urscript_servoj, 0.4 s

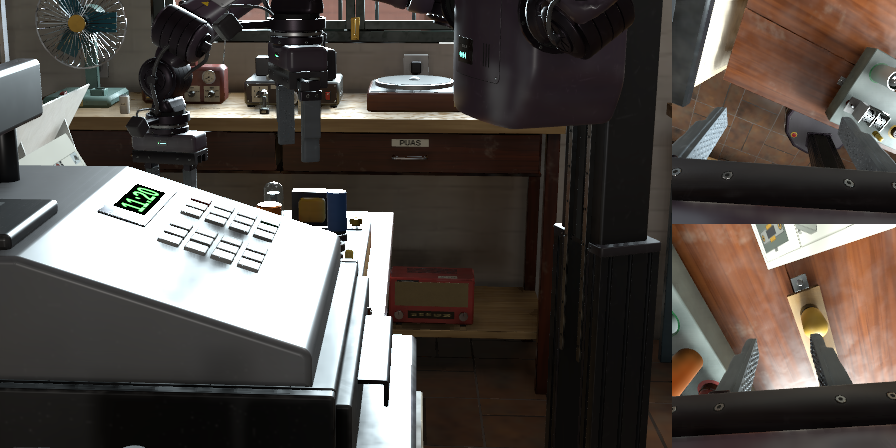R joints 104 16 -127 67 -65 26 88, 598 -150 136, -1 0 -100, 81 -59 -1, 50. L joints -35 142 34 96 -70 38 134, 508 300 314, 0 0 -100, -2 -100 0, 110. Torso joints 806. Base. Camera 852 1579 561, -28 -92 -26, -96 29 0
servoj([1.8215, 0.2815, -2.2094, 1.1706, -1.1303, 0.4456, 1.5373]) # right
rq_move(138) # right
servoj([-0.6102, 2.4860, 0.5922, 1.6811, -1.2198, 0.6690, 2.3310]) # left
rq_move(0) # left
set_torso([0.806])
set_base([0.000, 0.000, 0.0000])

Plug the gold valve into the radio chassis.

servoj([1.7372, 0.2363, -2.2314, 0.9544, -1.1357, 0.4854, 1.4006]) # right
servoj([-0.6088, 2.4835, 0.5921, 1.6846, -1.2199, 0.6675, 2.3320]) # left
set_base([0.000, 0.000, 0.0001])
